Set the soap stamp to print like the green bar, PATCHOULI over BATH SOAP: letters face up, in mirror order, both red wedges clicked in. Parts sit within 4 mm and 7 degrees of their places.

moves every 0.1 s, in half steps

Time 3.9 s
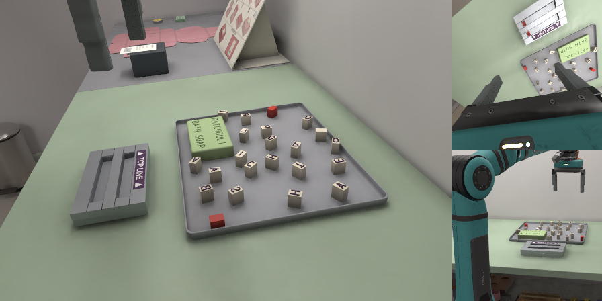C532 R467522347500600500507500600110

R498498500500500500460
R500508504500494500460
R505526505500486500460
R512542513500470500460
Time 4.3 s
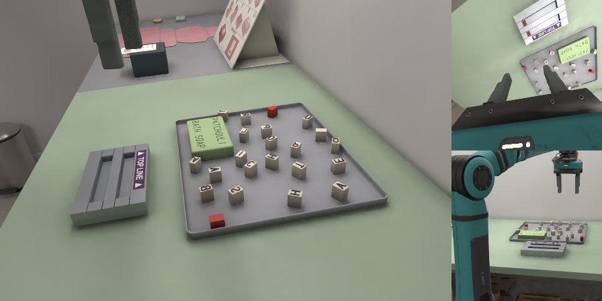C532 R468525347500600500503500600057

R519554520500454500460
R528560527500434500479
R532566534500418500500
R539568537500406500500
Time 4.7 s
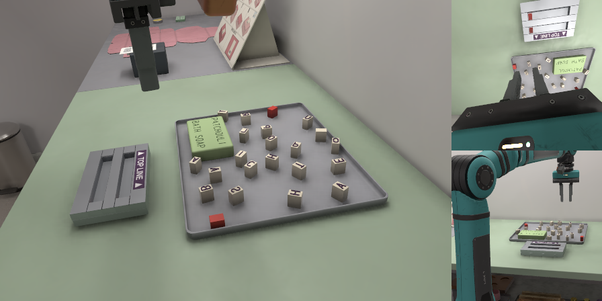C532 R473535352499600500465500594025

R539568539500400500500
R541566539502400498500
R541566539502400500500
R541564539502400500500
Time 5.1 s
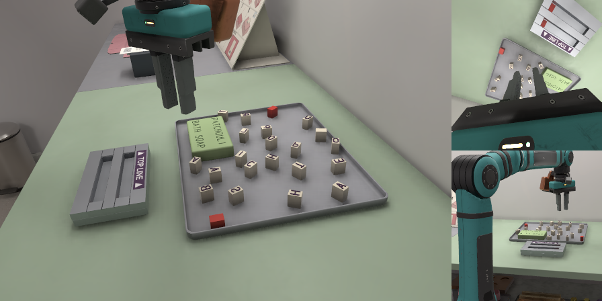C532 R480547358500600500419500559025

R541560539500400500500
R541558539500400500500
R541556539500400500500
R541552539502400500500
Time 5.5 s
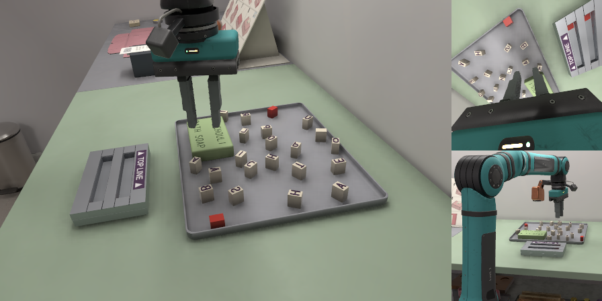C532 R487557365500600499400500504025

R541550539502400500500
R541546539502400500500
R541544541500400500500
R539544537500406500500
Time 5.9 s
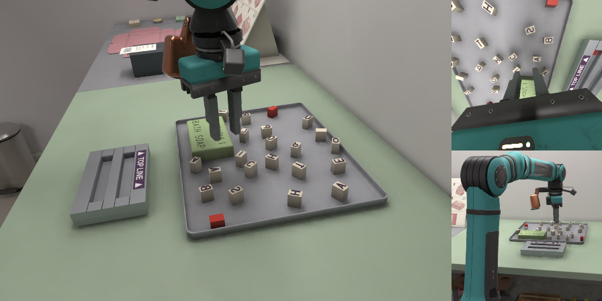C532 R494565371500600500415500448025

R536546534500414500500
R528544529500428500500
R523542521500444500500
R512530515500464498500
